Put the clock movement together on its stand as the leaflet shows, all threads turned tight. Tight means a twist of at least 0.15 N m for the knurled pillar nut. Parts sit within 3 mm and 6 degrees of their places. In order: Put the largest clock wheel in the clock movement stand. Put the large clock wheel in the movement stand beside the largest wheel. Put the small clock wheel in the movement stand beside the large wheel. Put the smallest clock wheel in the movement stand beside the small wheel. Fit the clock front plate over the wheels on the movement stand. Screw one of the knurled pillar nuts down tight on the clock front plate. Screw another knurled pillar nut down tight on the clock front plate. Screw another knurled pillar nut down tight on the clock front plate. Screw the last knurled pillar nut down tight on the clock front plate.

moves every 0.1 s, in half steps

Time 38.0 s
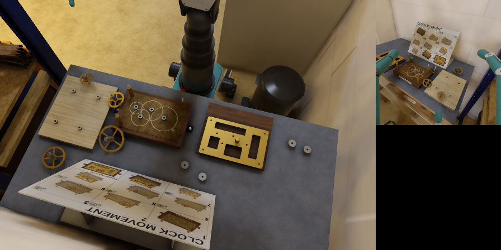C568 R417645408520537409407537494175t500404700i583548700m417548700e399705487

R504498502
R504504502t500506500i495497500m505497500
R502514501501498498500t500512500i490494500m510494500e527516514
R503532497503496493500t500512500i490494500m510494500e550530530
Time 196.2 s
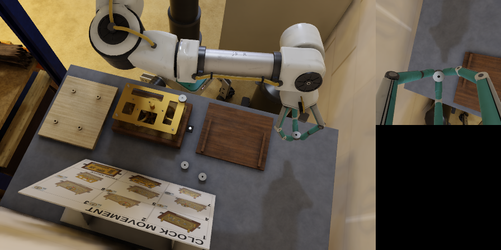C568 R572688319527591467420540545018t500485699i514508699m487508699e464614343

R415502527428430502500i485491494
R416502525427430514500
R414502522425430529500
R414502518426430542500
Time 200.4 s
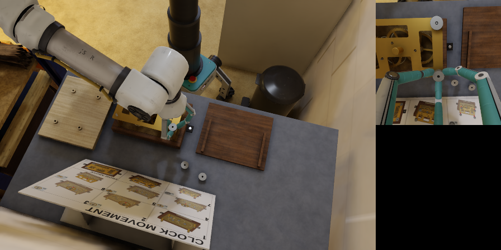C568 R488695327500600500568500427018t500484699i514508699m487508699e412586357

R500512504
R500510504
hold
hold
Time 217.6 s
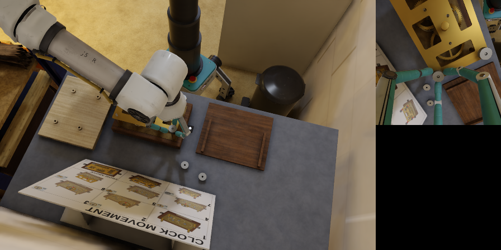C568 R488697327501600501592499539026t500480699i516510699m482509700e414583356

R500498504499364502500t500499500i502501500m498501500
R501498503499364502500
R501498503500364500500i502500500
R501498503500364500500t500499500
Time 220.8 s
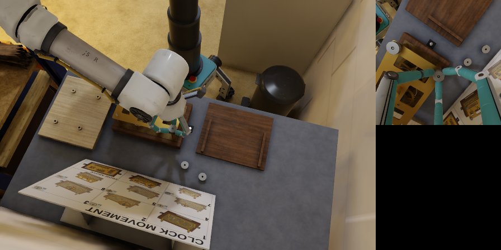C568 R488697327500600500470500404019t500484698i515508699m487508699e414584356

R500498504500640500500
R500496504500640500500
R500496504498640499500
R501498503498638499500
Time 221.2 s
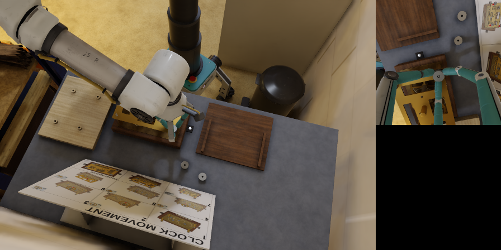C568 R488697327500600500410500457019t500484698i515508699m487508699e414584356

R501498503500638500500i488497496
R501496503500638500500
R501496503500640500500
R500496504500640500500
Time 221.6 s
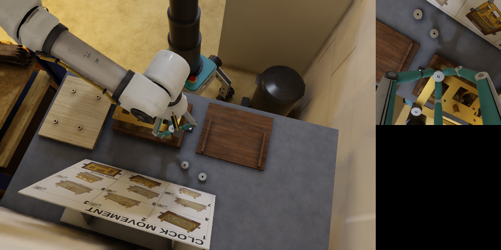C568 R488697327499600500407499536019t500484698i514508699m487508699e414584356

R500496504500640500500
R498496504500638500500
R500498504500632500500i487498496m509493496
R500496504500594500500
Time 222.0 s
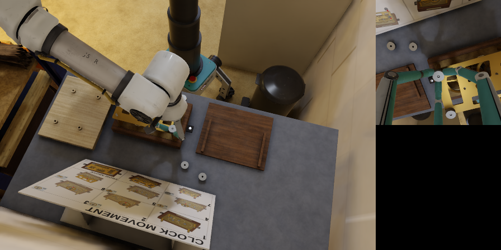C568 R488697327500600501462499592019t500484698i514508699m487508699e414584356

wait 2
Rt500507498i487497496m510492496
Rt500509498i486496496m511491496
Rt500510497i484495495m513490495
Rt500511497i483495495
hold
R498496504
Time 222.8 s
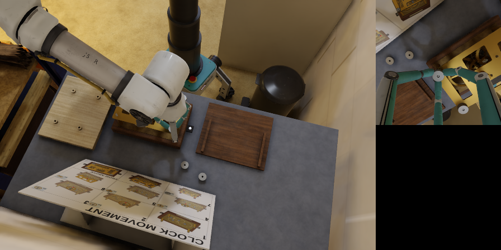C568 R488697327500600501482499598018t500484699i513508699m487507699e414584356

Rm513490494
hold
hold
Rt500517494i477490490m522485490
R500496504500504500500t500522491i471486486m528482486
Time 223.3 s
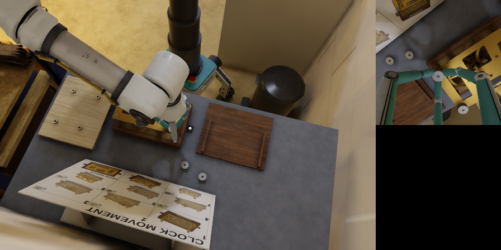C568 R488697327500600501482499598018t500484699i513509699m486507699e414584356

R500496504500514500500t500523491i470486486m529482486
R500496504500524500500
R500496504500532500500t500522492
R500496504500534500500
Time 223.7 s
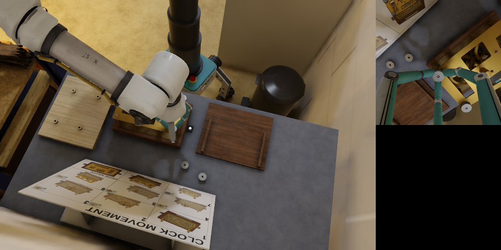C568 R488697327500600501493499600017t500485698i512508699m487507699e414584356

R500496504500536500500
R500494504500536500500
R500494504499536502500
R500496504499536502500
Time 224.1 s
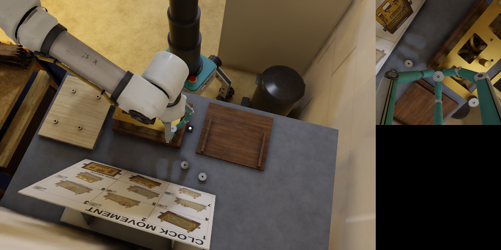C568 R488697327500600501514499599017t500485698i513508699m487507699e414584356

R500496504498534499500i470486486m528480485
R498496504498534499500
R498494504500536500500
R498496504500536500500
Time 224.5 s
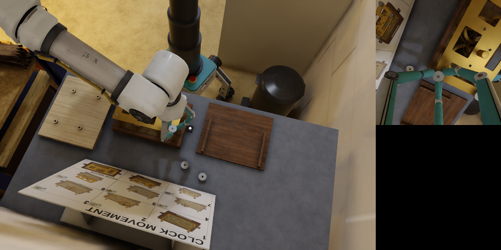C568 R488697327500600501531499595017t500485698i513507699m488508699e414584356

R500496504500536500500i469488486m527479486
R498496504500534500500
R500496504500524500500
Ri468489486m526477486
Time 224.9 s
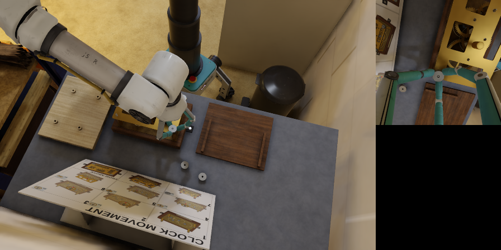C568 R488697327500600501551499586017t500485698i514507699m488508699e414584356

hold
hold
R500496504500514500500i467490486m525476486
R498496504500526500500
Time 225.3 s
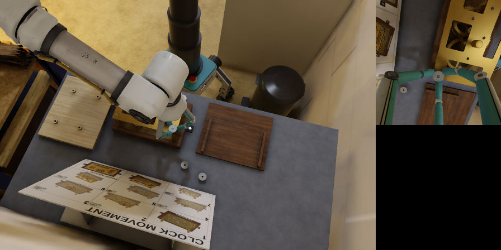C568 R489697327500600501554499584017t500485698i514507699m488508699e414584356

R498496504500536500500
R498496504500538500500
R501496503500538500500i467491486m525476485
R501496503500536500500
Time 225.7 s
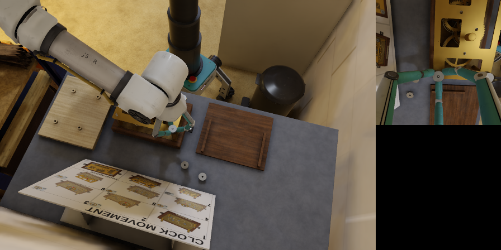C568 R488697327501600501570499572017t500485698i514507699m488508699e414584356

R501496503500526500500
Ri466492486m524474486
hold
Ri465493485m523473485
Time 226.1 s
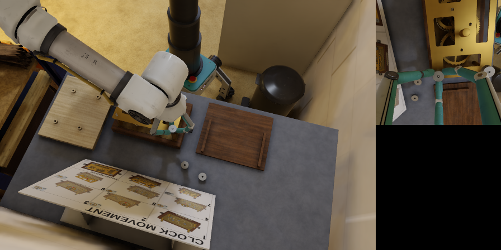C568 R488697327501600501577499564017t500485698i514506699m488508699e414584356

hold
R500496504497504501500
R500494504497512501500
R500494504500520500500i465494485m523472485
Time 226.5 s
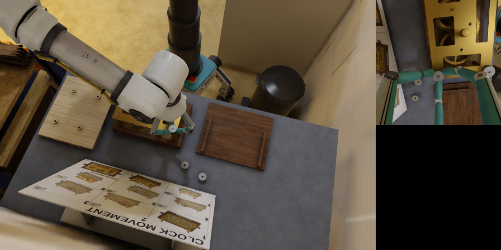C568 R488697327500600501577499563017t500485698i514507699m488508699e414584356

R499496502500526500500
R499496502500530500500
R499496502500530500500
R501496503500528500500i464495485m523471485
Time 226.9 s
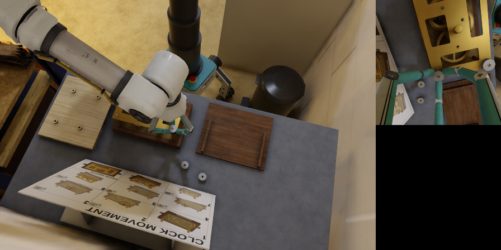C568 R488697327500600501587499550017t500485698i514507699m488508699e414584356

R501496503500520500500
hold
hold
Rt501521492i463496485m522470485
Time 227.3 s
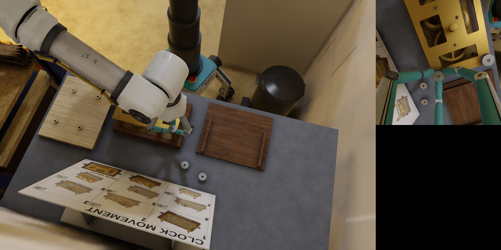C568 R488697327500600501590499543017t500485698i514507699m488508699e414584356

hold
hold
Rt501522492i463497485m522470485
hold
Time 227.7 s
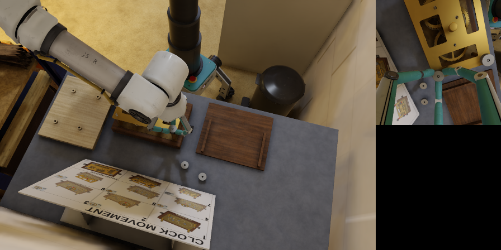C568 R488697327500600501590499543017t500485698i514507699m488508699e414584356

hold
hold
Rt500511496i483496494m513487494
Rt500499500i500500501m501500500
Ri501501500m499500500
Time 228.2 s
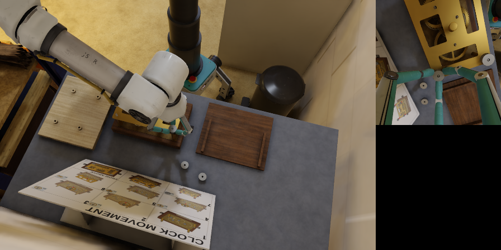C568 R489697327500600501590499543019t500484698i515507699m488508699e414584356

R499496502t500499500m498500500
Rt500499500i500502499m497500500
Rt500498500i501502500m497501500
Rt500494501i504504500m494503500
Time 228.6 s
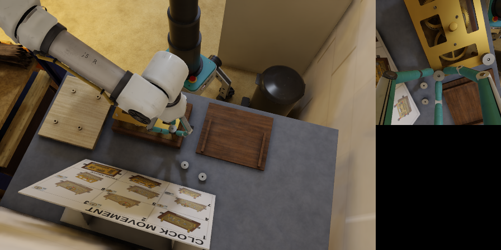C568 R488697326500600501591499542025t500481698i517509699m484510699e414584356

Rt500495501
hold
hold
R502488505498500499500t500499500
R503474503e494490504
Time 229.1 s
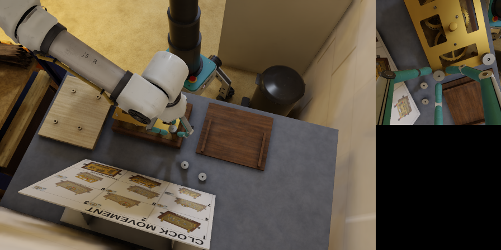C568 R488697326500600501591499542034t500477699i521512699m480512699e414584356

R514458502486488498500e491484507
R529450499469472496500
R542454498452454495500
R551470498442440497500
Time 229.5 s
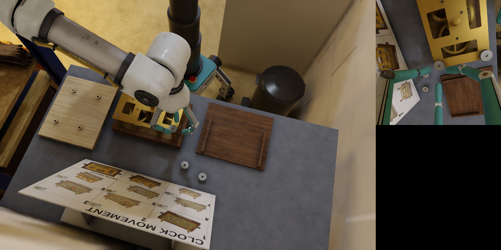C568 R492690325503599486584504553035t500476699i521512699m480512699e412580357

R555482493439426505500
R557494487443416513500
R558498477449406522500
R553498466462400534500
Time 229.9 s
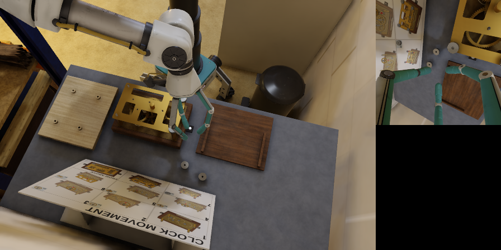C568 R503687320513590458551531581035t500476699i521512699m480512699e414583356

R546498454475398544500
R535496443489398552500
R524496434506404553500
R514496432520412550500
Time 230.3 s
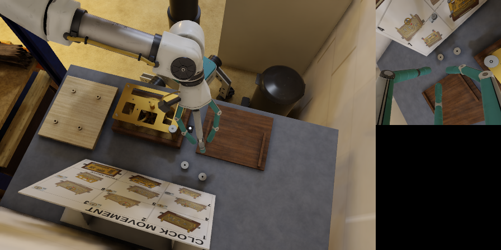C568 R509687311514590458487544589035t500476699i521512699m480512699e417590354

R510498430536420543500
R507506431547426537500
R508524436550434530500
R508554451543448521500
